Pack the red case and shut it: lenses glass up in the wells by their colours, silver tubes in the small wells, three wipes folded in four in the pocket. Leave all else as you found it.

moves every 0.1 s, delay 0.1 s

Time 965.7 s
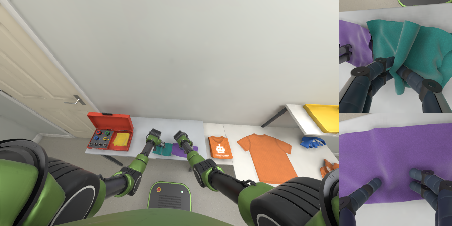C554 R535755336499600500402499519036t500473645i512526646m488526646e543651271 L485748338547588495412547510000t500507647i512494648m488495648e451657263

R489501500t500505500i500496500m500496500
R493501500t500506499i500495499m500495499
Rt500513496i500491497m500491497
Rt500516494i500487496m500487496
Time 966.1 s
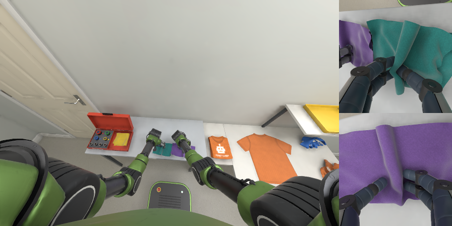C554 R532755336498600500402498519023t500479644i512519646m488519646e542650272 L485748338547588495412547510000t500507647i512494648m488495648e451657262

Rt500513495i500489497m500489497
Rt500508497i500492498m500492498
Rt500505499i500494499m500494499
Ri500495499m500495499
Rt500503500i500497499m500496499
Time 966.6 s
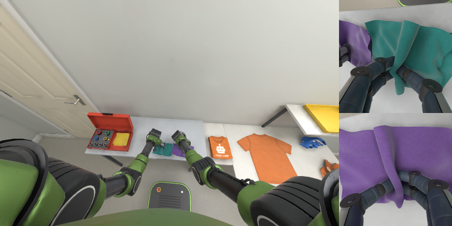C554 R532755336498600500402498519000t500492641i512509644m488510644e542650272 L485748337547588495412547510000t500507647i512494648m488495648e451657262

Rt500501501i500498500m500498500
R500498499t500498502i500501501m500500501
R500497499t500497502i500502501m500501501
R500497499t500497502i500502501
Rt500497502m500501501
R500498499m500502501
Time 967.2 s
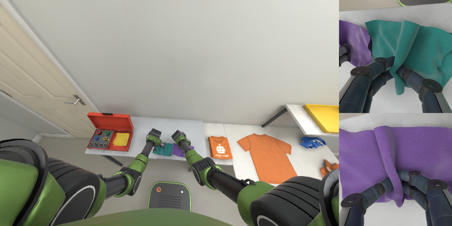C554 R532755336498600500402498519005t500489644i512511645m488510645e542651272 L485748338547588495412547510000t500507647i512494648m488495648e451657262

Rt500498501i500501501
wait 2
Rt500496501i500504501m500504501
Rt500504501i500496501m500497501
Rt500504500i500496500
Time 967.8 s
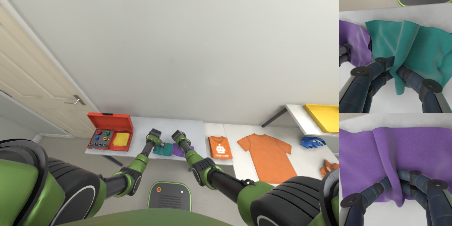C554 R532754336498600500402498519011t500485645i512513647m488513646e542651272 L485748338547588495412547510000t500507647i512494648m488495648e451657262

Rt500506500i500494500m500495500
Rt500506500i500494500m500494500
Rt500505500i500495500m500494500
Rt500506499i500494499m500494499
